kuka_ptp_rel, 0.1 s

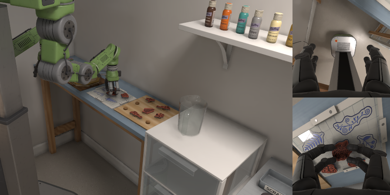R joints 4 -10 64 44 42 -122 -3, 516 -227 22, 0 0 -100, 75 66 0, 26, tips 19 -21 131, 18 21 131, -18 21 131, -18 -21 131. L joints -33 -57 94 80 110 159 -127, 315 46 149, 0 0 -100, 0 -100 0, 126, tips 18 74 147, 18 -74 147, -18 -74 147, -18 74 147. Torso joints 712. Base. Camera -806 -842 784, 84 26 -47, 33 -94 7

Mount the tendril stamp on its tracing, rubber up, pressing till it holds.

R: PTP_REL {A1 1.57, A2 -0.23, A3 1.03, A4 -0.11, A5 0.69, A6 -1.13, A7 0.10}
R: GRIP(36.3)
R: SET_thumb({thumb_x 0.0, thumb_y -1.5, thumb_z 0.0})
R: SET_index({index_x 0.0, index_y 1.5, index_z 0.0})
R: SET_middle({middle_x 0.0, middle_y 1.5, middle_z 0.0})
R: SET_ring({ring_x 0.0, ring_y -1.3, ring_z 0.0})
